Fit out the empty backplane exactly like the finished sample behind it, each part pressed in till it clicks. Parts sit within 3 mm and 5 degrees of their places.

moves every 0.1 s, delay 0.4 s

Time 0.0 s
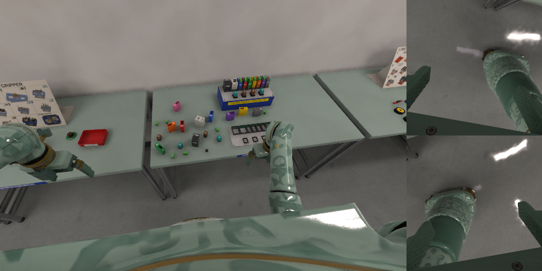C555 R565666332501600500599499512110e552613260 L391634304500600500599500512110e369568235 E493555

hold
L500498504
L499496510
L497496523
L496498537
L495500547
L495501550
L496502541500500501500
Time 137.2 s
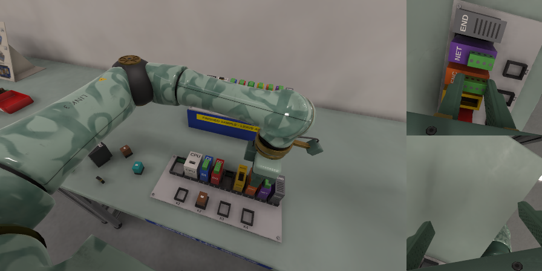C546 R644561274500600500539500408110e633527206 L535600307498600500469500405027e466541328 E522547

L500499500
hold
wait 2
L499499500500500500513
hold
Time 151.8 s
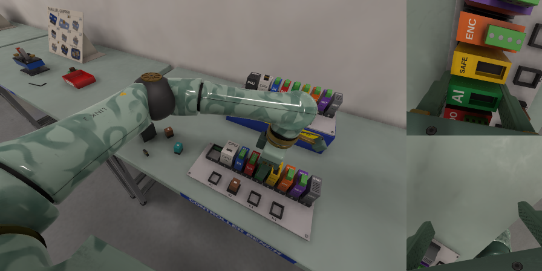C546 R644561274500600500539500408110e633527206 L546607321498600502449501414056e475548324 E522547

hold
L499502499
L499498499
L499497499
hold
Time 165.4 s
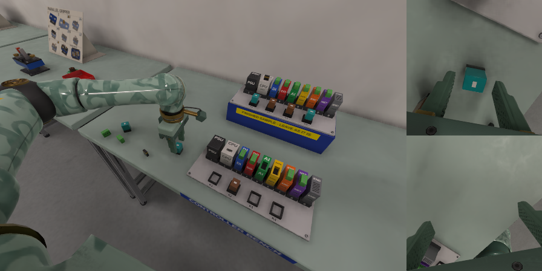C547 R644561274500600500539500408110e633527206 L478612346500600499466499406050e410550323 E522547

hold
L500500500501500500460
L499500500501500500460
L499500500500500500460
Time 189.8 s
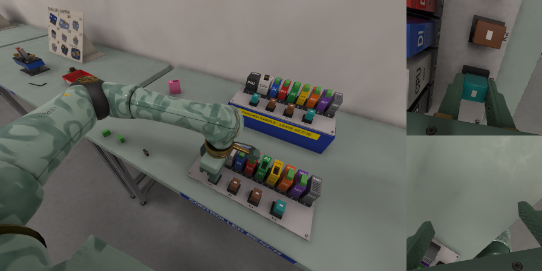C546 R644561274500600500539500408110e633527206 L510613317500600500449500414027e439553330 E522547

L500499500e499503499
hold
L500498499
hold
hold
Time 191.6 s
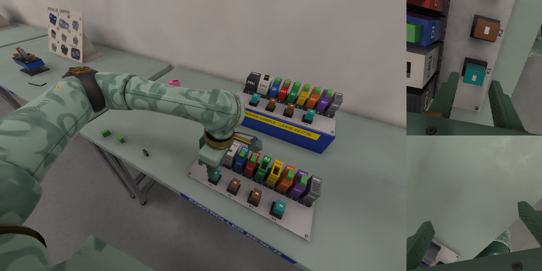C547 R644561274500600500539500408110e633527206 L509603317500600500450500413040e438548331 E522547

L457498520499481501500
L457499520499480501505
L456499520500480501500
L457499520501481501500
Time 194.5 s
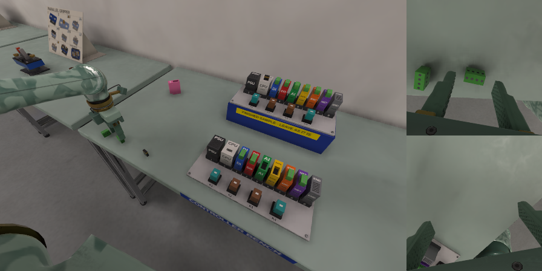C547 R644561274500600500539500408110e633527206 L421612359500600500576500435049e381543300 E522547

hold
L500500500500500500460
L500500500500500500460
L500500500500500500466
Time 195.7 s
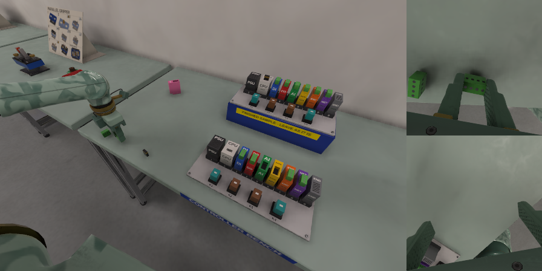C547 R644561274500600500539500408110e633527206 L421614359500600500576500435027e382543301 E522547

L548478484499515500500
L551486482500516500500e519494521
L554492481500516500500e522494523
L554495481500516499500
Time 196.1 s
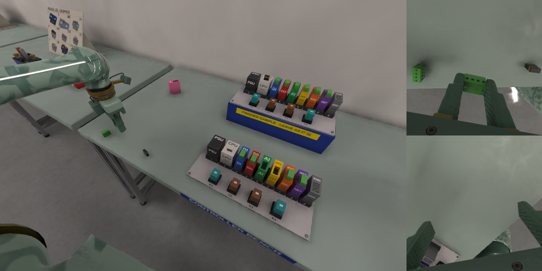C547 R644561274500600500539500408110e633527206 L430598356500600500569500428027e382541301 E522547

L553496481499516499500
L553496481499516499500
L554496481500517499500
L554496482500517499500
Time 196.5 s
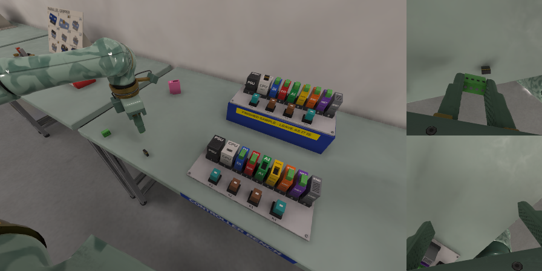C547 R644561274500600500539500408110e633527206 L452593349499600501551501414027e389538309 E522547

L553496482500516500500
L553497481500516500500
L553497481500516499500
L553496481500516499500
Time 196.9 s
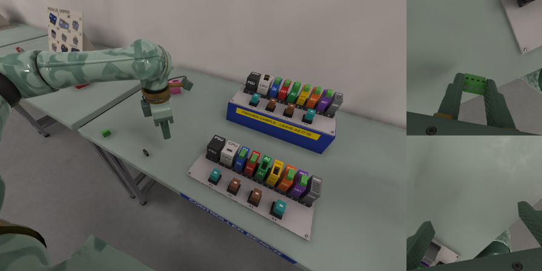C547 R644561274500600500539500408110e633527206 L474591341500600500529500404027e403538320 E522547

L553496481500516499500
L553496481500516499500
L553497482500517499500
L553497482500517499500
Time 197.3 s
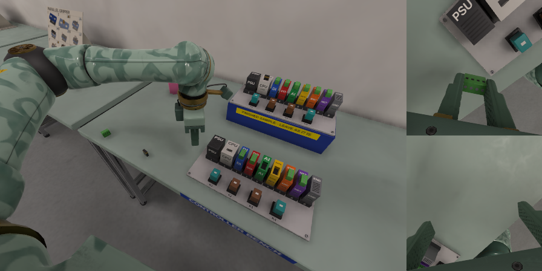C547 R644561274500600500539500408110e633527206 L497590333499600500506500400027e422536328 E522547

L552497482500516499500
L553498482500516499500
L553500482500516499500
L549506483500515499500
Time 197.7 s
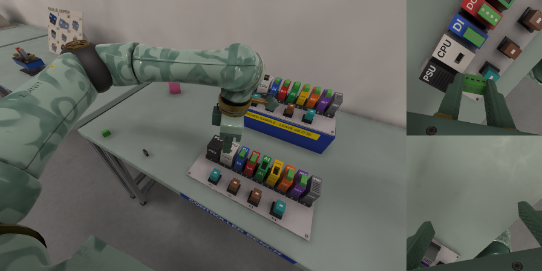C547 R644561274500600500539500408110e633527206 L519589325499600500481500402027e445536331 E522547

L542514485501513499500
L529518490501509498500
L513516496
L502510500500501499500
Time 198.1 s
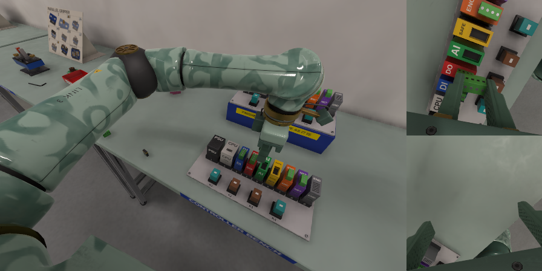C547 R644561274500600500539500408110e633527206 L542588317499600499459499409027e468536327 E522547

L499505501
hold
hold
L499499500
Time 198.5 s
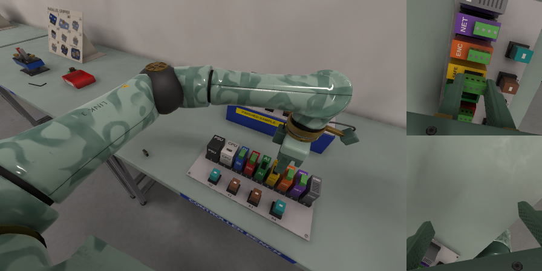C547 R644561274500600500539500408110e633527206 L552595314500600500449500414027e480542322 E522547

hold
hold
L499499501
hold
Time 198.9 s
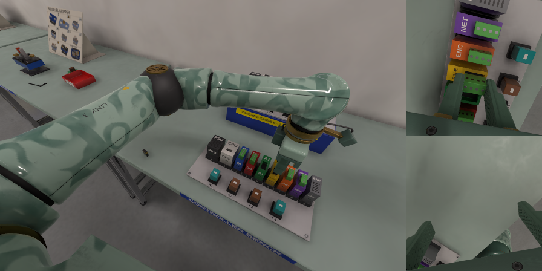C547 R644561274500600500539500408110e633527206 L552596314500600500449500414027e480543322 E522547

hold
hold
L500502499501500501500
L500505498502499502500
L500507498
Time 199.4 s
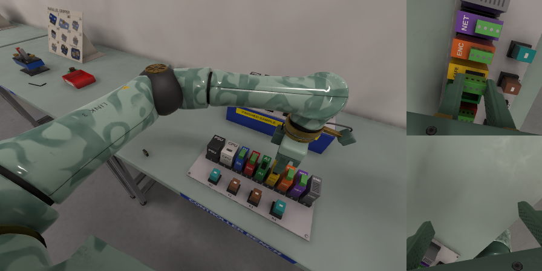C547 R644561274500600500539500408110e633527206 L552596314500600500449500414027e480543322 E522547

L500508499
L500507500
L499508500
L499509500
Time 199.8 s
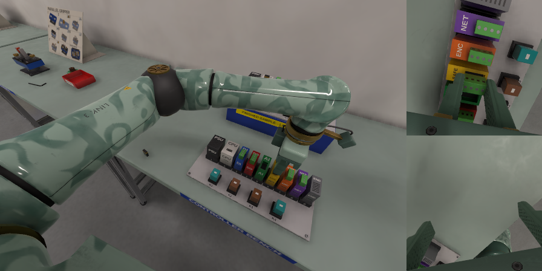C547 R644561274500600500539500408110e633527206 L552597314498600502450500414027e481543322 E522547

L500509500
hold
L499506499
Le499508500
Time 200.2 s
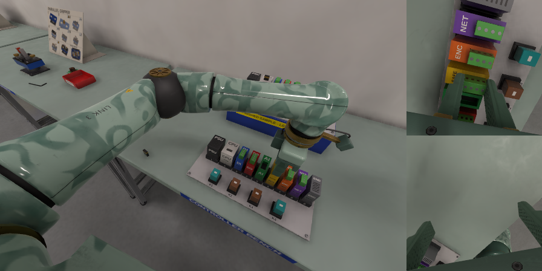C546 R644561274500600500539500408110e633527206 L552599314499600502450501413027e481544322 E522547

hold
hold
L499502499
L499499499
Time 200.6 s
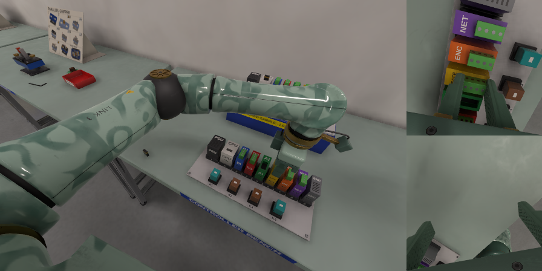C546 R644561274500600500539500408110e633527206 L552600314499600502450501413027e481545322 E522547

hold
L500499499
hold
hold
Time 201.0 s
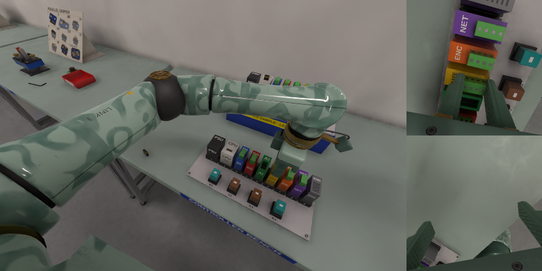C547 R644561273500600500539500408110e633527206 L552599314498600502450501413027e481545321 E522547

L499499499500500500513
hold
hold
hold
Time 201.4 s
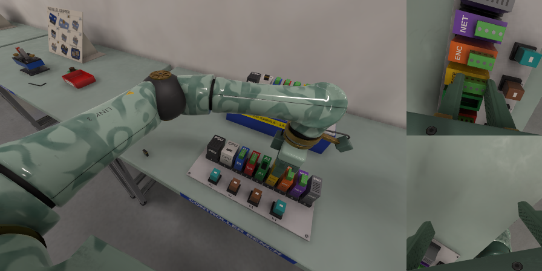C547 R644561273500600500539500408110e633527206 L552599314498600502450501413027e481545321 E522547

L500498500
L500493500
L499487501
L491480503500501500500
L480477507
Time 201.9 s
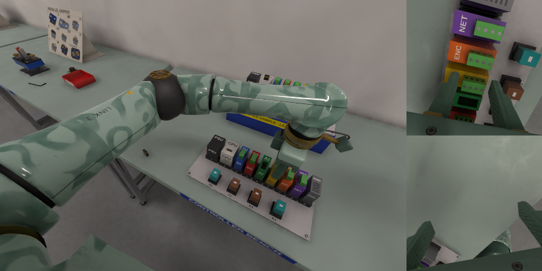C547 R644561273500600500539500408110e633527206 L552599314498600502450501413040e481545321 E522547

L465484512500501500500
L452494517499502500500
L446500519499503500500
L445502520500503500505
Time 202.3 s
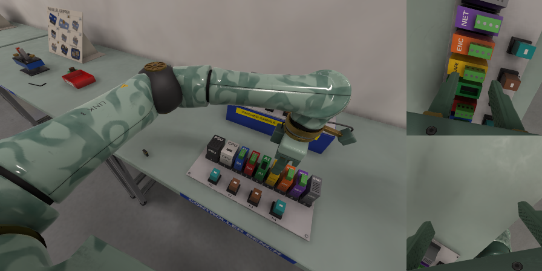C547 R644561273500600500539500408110e633527206 L549593315498600502449501414040e479542322 E522547

L445502519500502501500
L446503519499502501500e446508504
L445503519499502501500e446509500
L445504519500502501500
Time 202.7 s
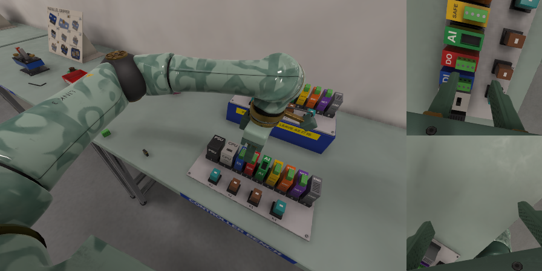C547 R644561273500600500539500408110e633527206 L530591322499600502447501415040e462540329 E522547

L445503519500502501500
L445503519500503501505
L445503519499503500500
L445504519499502500500
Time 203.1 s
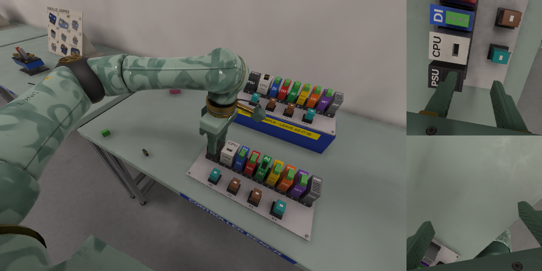C547 R644560273499600500539500408110e633527206 L507591330500600501444501417045e438542331 E522547

L445503519500502501500
L446503518500502501500
L446503519500502500500
L446503519500502500500
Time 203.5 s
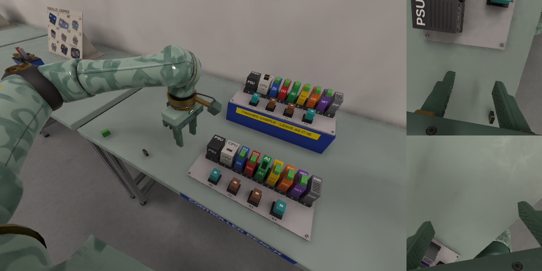C547 R644560273499600500539500408110e633527206 L484593338500600501441500419050e416544326 E522547

L446502519500502501500
L446502519500502501500
L446503519500503500500
L446503518
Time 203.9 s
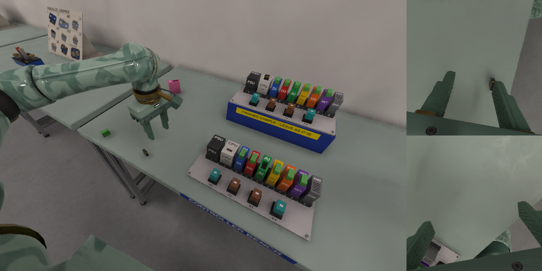C547 R644560273500600500539500408110e633527206 L462594346500600500439501421050e398545316 E522547

L446504518500502501500
L446504519500502501500
L447507519500502500500
L449512518501502500500
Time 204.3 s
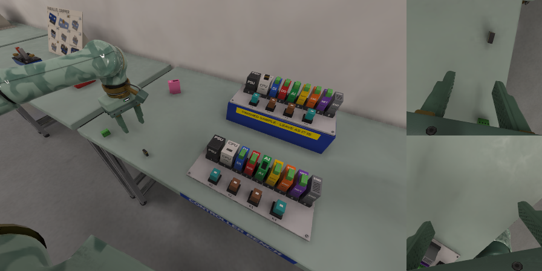C547 R644560273500600500539500408110e633527206 L439595354500600500436500424050e387544306 E522547

L454520516501502501500
L463527512500502501500
L479525507
L492518503
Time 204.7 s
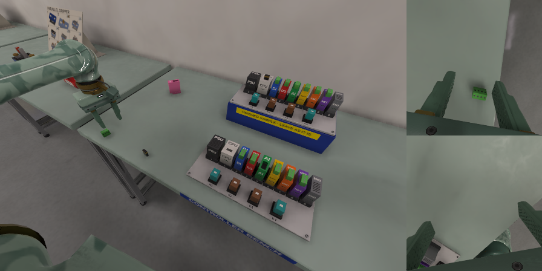C547 R644560273500600500539500408110e633527206 L417598362501600499434500425050e381543300 E522547

L499509500
L501503499501500500500
hold
hold
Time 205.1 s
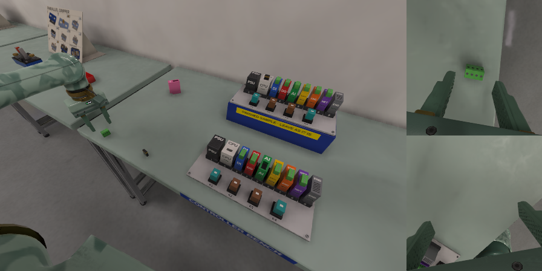C547 R644560273500600500539500408110e633527206 L404608367500600499432499427050e380545299 E522547

L500499500
hold
L500503500
L500509499500499500500
L501514499
L501515499
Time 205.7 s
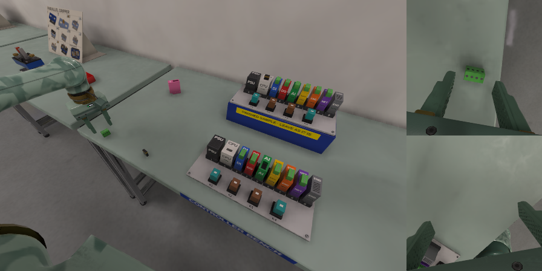C547 R644560273500600500539500408110e633527206 L404609367500600500432500427050e380546299 E522547

L500511500
L500505499
L500501500
hold
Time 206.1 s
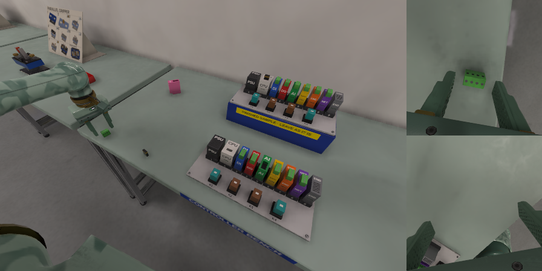C547 R644560273500600500539500408110e633527206 L404614367500600500433500426050e381547299 E522547

L500500500500500500460
L500500499500500500460
L500500499500500500460
hold
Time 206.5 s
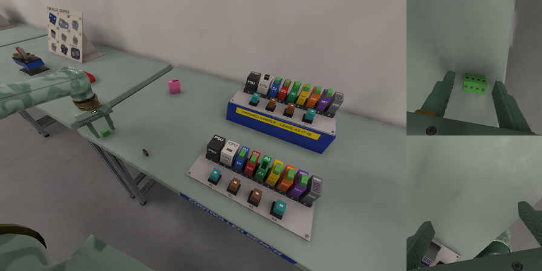C547 R644560273500600500539500408110e633527206 L404616367500600500433500426050e381547299 E522547

L500496500
L500490500
L502478499
L507463497
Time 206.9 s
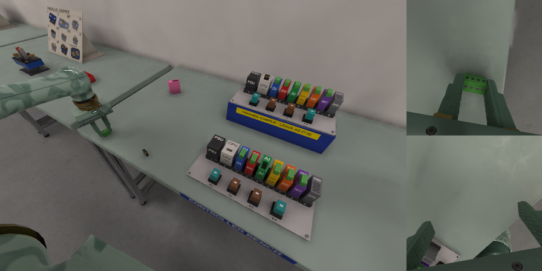C547 R644560273500600500539500408110e633527206 L404616366500600500433500426027e381547299 E522547

L517457494500499500500
L531461489500498500500
L544470485499498500500
L551479483499498500500
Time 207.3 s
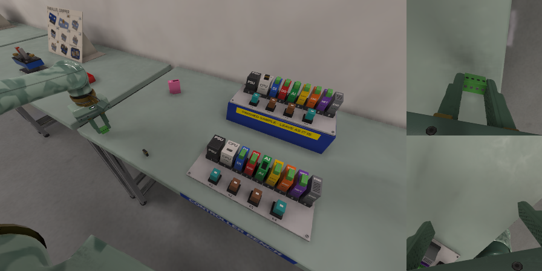C547 R644560273500600500539500408110e633527206 L405610366500600500432500426027e380546299 E522547

L554487482499498500500e511498514
L555492481499498499500
L556495480499498499500
L556497480500498500500
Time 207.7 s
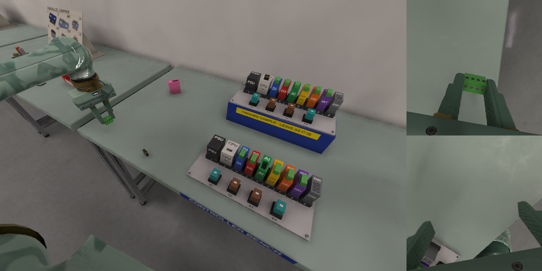C547 R644560273500600500539500408110e633527206 L419595361500600501434500425027e380543299 E522547

L556497481500498500500
L555496480499498499500
L555496480499497499500
L555497481
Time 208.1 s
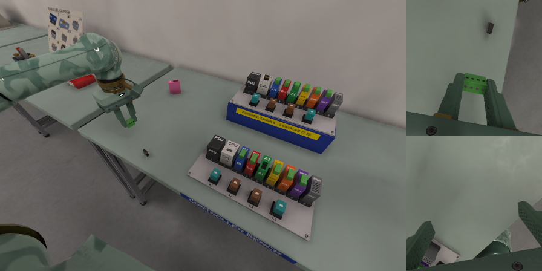C547 R644561274500600500539500408110e633527206 L442592354500600500437500422027e386544306 E522547

L555496481500498500500
L555496481500498499500
L554496480500497499500
L555496481
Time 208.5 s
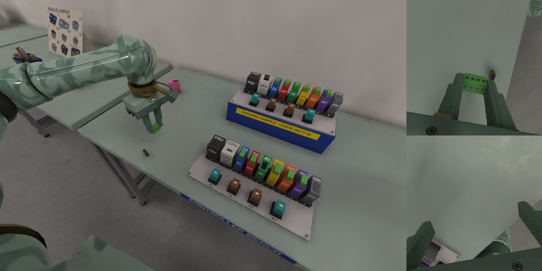C547 R644561274500600500539500408110e633527206 L465591346500600500440500420027e397545316 E522547

L555496481500498499500
L555496481500498499500
L554496480500498499500
L554496480500498500500
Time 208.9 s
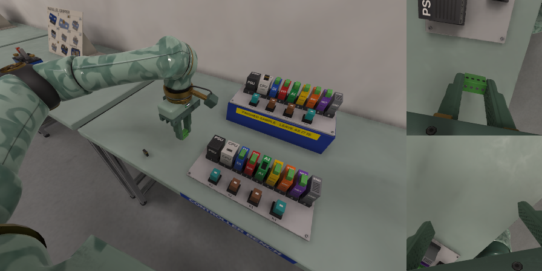C547 R644561274500600500539500408110e633527206 L488589338499600500443500418027e415543326 E522547

L555496481501498499500
L555497481500497499500
L555497481500497499500
L555497481500498499500e555499487
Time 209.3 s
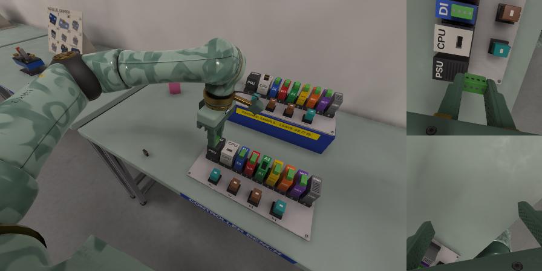C547 R644561274500600500539500408110e633527206 L511588330499600500445499416027e437540331 E522547

L544505485e541507488
L524518491501499499500e523515492
L508524497
L501519500
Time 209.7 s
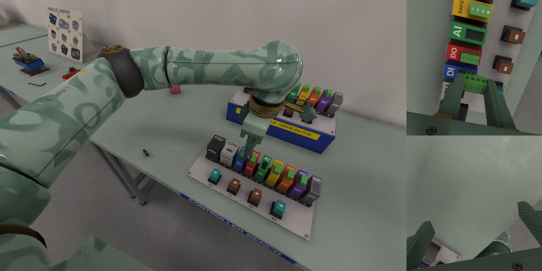C547 R644561274500600500539500408110e633527206 L535587322499600500448499414027e461537329 E522547

L499511500
hold
L500501500
hold
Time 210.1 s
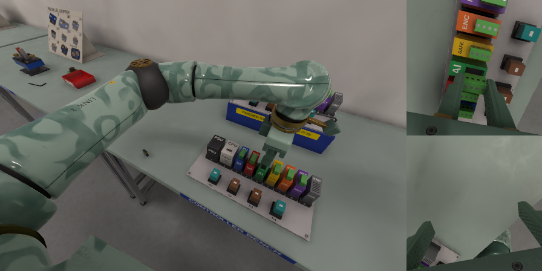C547 R644561274500600500539500408110e633527206 L545594318499600500450500414027e473542325 E522547

hold
hold
L499501500
L499504500
L499507499
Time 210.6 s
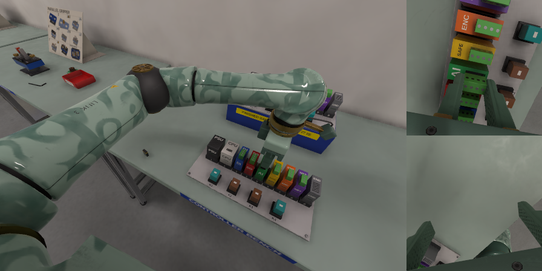C547 R644561274500600500539500408110e633527206 L545596319500600500449500414027e473544325 E522547

L500508499
L500507499
L500507500
L499509500500500501500
L499509500
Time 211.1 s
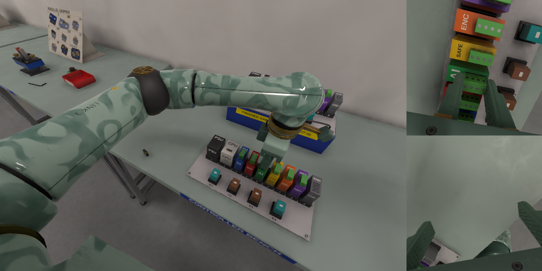C547 R644561274500600500539500408110e633527206 L544598318500600500449500414027e473545325 E522547

hold
hold
L500502500
L500498500
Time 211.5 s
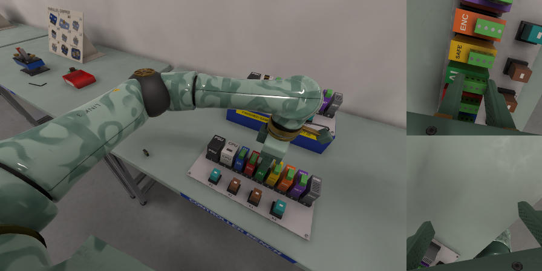C546 R644561274500600500539500408110e633527206 L545599319499600501449500414027e473546325 E522547

hold
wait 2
L499498500500500500513
hold
hold
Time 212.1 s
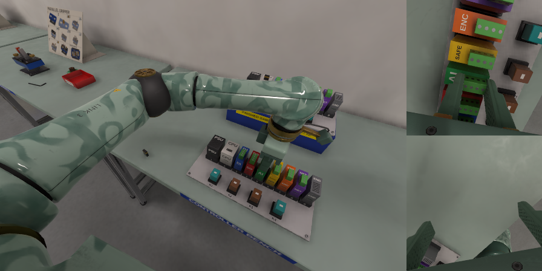C547 R644561273500600500539500408110e633527206 L544599318499600500449500414027e473546325 E522547

hold
L500496499
L500490499
L494484501
L484479504500501500500
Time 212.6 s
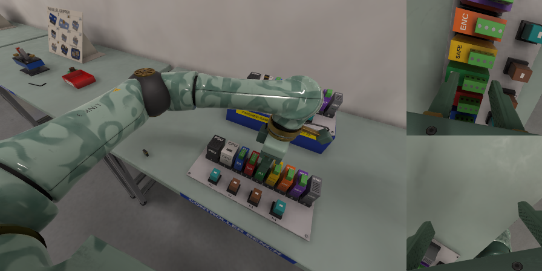C547 R644561274500600500539500408110e633527206 L544599319499600500449500414040e473546325 E522547

L470482507500502499500
L456491511500502500500
L446500513500503500494
L443503513499503500500
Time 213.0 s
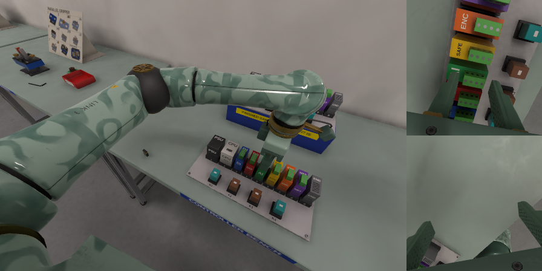C547 R644561274500600500539500408110e633527206 L543596319499600500449500414040e472543326 E522547

L443504513499503501500e444508503
L444505513e445509499
L443505513500503501496
L443505513500503501500
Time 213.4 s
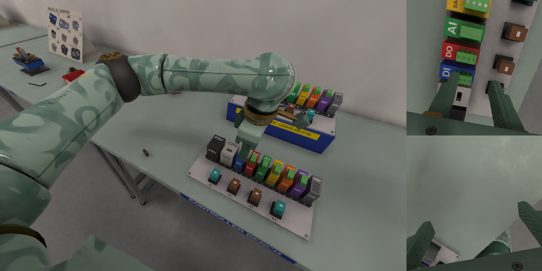C547 R644561274499600500539500408110e633527206 L527591323500600501447501415038e455541330 E522547

L443504514499503501500
L443505513499503501500
L443505513
L444506513500502500500
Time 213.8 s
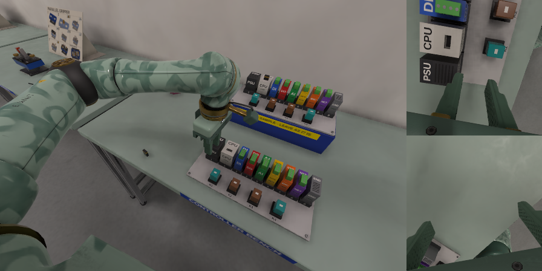C547 R644561273499600500539500408110e633527206 L503593328500600501443501418030e431544330 E522547

L444508514500503500500
L444511513500503501500
L449518512500503501500
L456526510
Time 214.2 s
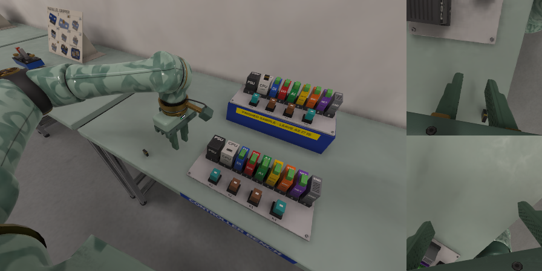C547 R644561273500600500539500408110e633527206 L480595334500600500440500420030e409545323 E522547

L469527507500501501500
L485521503
L496513501
hold
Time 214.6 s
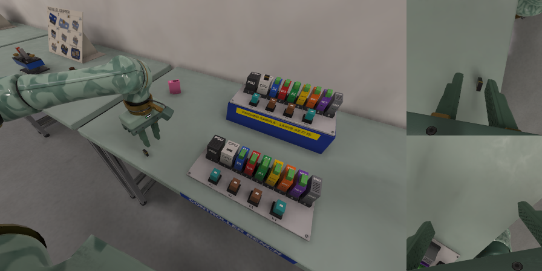C547 R644561273500600500539500408110e633527206 L457600340500600500437500422030e391547310 E522547

L500501499
hold
hold
hold
